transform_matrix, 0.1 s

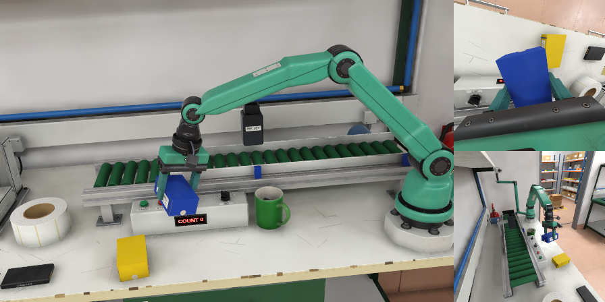R 461 425 169, 20 19 -96, 37 89 25, 69. Camera -244 1035 697, 60 -69 -42, -77 -64 -5
matrix: -0.906 0.372 0.201 0.461 0.408 0.894 0.185 0.425 -0.110 0.250 -0.962 0.169; gripper: 0.069

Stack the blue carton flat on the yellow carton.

matrix: -0.835 0.498 0.235 0.489 0.545 0.807 0.228 0.486 -0.076 0.318 -0.945 0.154; gripper: 0.066
